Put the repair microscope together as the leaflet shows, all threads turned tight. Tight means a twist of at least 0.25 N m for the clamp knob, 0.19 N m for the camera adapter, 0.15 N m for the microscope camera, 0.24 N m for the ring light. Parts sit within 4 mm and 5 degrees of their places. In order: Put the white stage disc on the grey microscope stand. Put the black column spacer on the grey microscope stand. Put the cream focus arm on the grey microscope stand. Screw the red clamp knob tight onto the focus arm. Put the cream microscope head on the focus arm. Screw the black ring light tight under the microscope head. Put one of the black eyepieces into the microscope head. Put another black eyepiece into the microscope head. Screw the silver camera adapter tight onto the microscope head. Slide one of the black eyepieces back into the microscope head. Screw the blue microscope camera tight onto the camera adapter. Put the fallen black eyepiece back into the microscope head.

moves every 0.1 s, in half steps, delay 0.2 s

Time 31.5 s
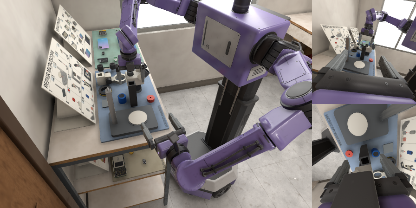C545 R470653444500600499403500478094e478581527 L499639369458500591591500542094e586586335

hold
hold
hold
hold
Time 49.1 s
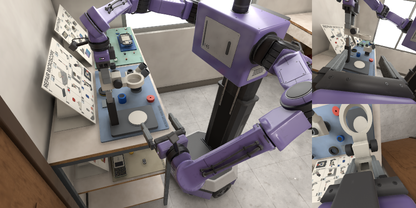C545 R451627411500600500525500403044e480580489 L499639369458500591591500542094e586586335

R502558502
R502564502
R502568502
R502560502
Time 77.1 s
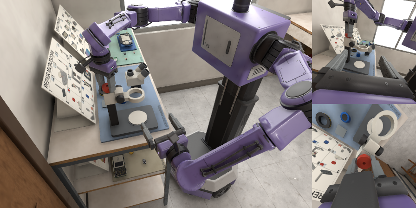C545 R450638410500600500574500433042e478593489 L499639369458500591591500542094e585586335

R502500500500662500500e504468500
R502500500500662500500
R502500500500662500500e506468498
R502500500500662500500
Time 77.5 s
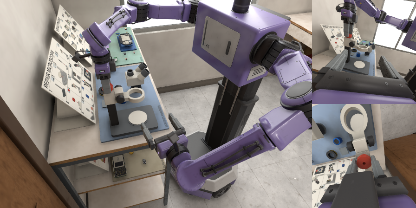C545 R450638410500600500497500400042e478588489 L499639369458500591591500542094e586586335

R502500500500662500500
R502500498500662500500e510466497
R500500498500662502500
R500500498500662502500
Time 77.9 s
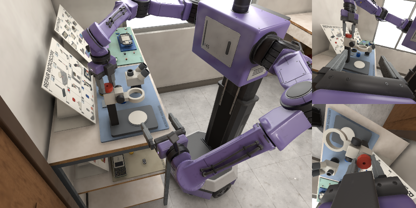C545 R450638410500600500422500438042e480582489 L499639369458500591591500542094e586586335

R500500498500662502500e515464493
R500500498500662502500
R500500498500662502500
R500500498500662502500e519464489
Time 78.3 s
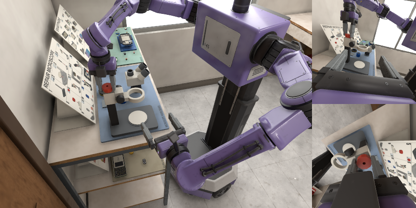C545 R450638410500600500402500519042e482576487 L499639369458500591591500542094e586586335

R500500498500662502500
R500500500500662500500
R500500500500662500500e521466483
R500500500500662500500
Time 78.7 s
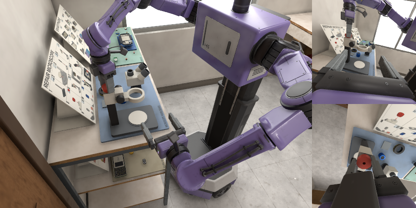C545 R450638410500600500451500587042e485571486 L499639369458500591591500542094e586586335

R500500500500662500500e521472481
R500500500500662500500
R500500500500662500500
R500500500502662500500e530474474
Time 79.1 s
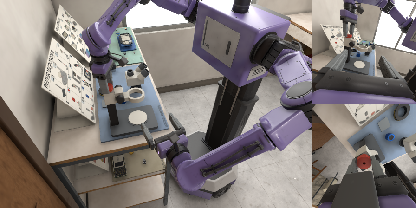C545 R450638410501600500524500597042e487567484 L499639369458500591591500542094e586586335

R500502500502656500500
R500502500502642500500e545472459
R502502500502626500500e560468446
R502502500502604500500e573472433
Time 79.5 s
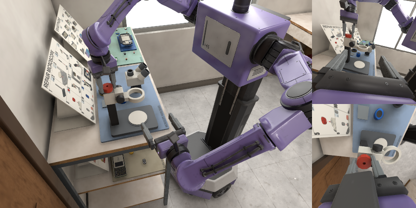C545 R450638410500600499589500545042e492562480 L499639369458500591591500542094e586586335

R500500500502568500500
hold
R500500500500514500500
hold
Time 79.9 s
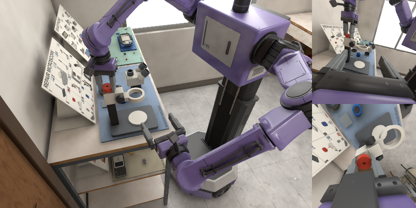C545 R450638410500600500599500484042e502558471 L499639369458500591591500542094e585586335

hold
hold
R500500500500452500512
R500500500500404500500
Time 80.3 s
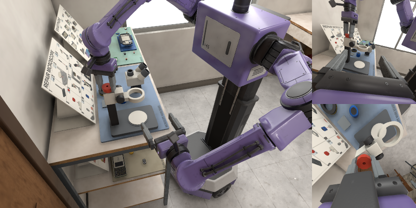C545 R450638410500600500598500480042e503558471 L499639369458500591591500542094e586586335

R500500500500362500500
R500500502500346500500
R500500502500340500500
R500500502500340500500
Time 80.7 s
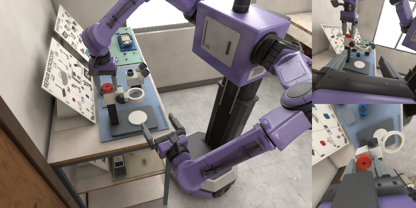C545 R450638410500600500596500528054e499559473 L499639369458500591591500542094e586586335

R500500500500338500500
R500500500500338500500e466520530
R500500500500338500500
R500500500500338500500
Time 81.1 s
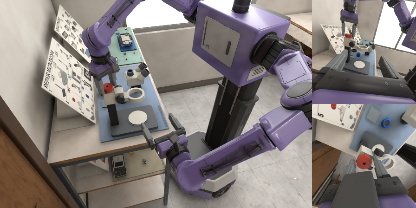C545 R450638410500600500551500586054e496560476 L499639369458500591591500542094e586586335

R500500502500340500500
R500500500500340500500e468530526
R500500500500340500500
R500498500500338500500
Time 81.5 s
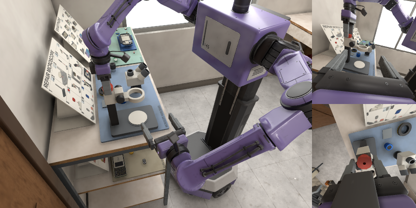C545 R450638410500600500458500591054e490564481 L499639369458500591591500542094e586586335

R498498502500338500500
R500500502500338500500e475532518
R500500500500338500500
R500500500500338500500e475540516
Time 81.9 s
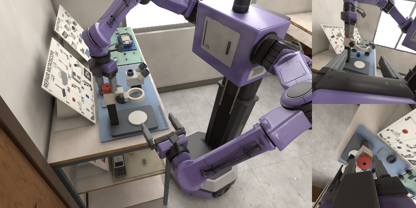C545 R450638410500600500404500527054e486569485 L499639369458500591591500542094e586586335

R500500500500338500500
R500500500500338500500
R500500500500340500500e483538513
R500500500500340502500
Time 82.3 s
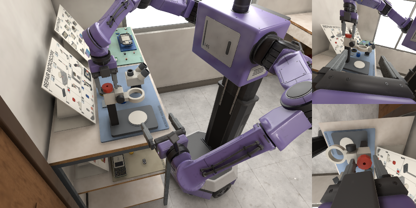C545 R450638410500600500417500444054e482575487 L499639369458500591591500542094e586586335

R500500502500340502500
R500500500500338500500e487540511
R500500500500338500500
R498500500500338500500
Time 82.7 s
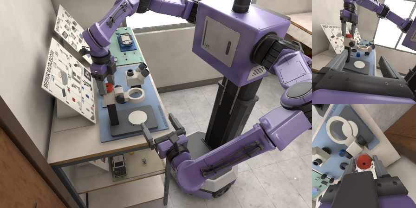C545 R450638410499600500489500401054e480580489 L499639369458500591591500542094e586586335

R498500500500338500500e492540505
R500500500500338500500
R500500500500338500500
R500500502500344500500e494538500
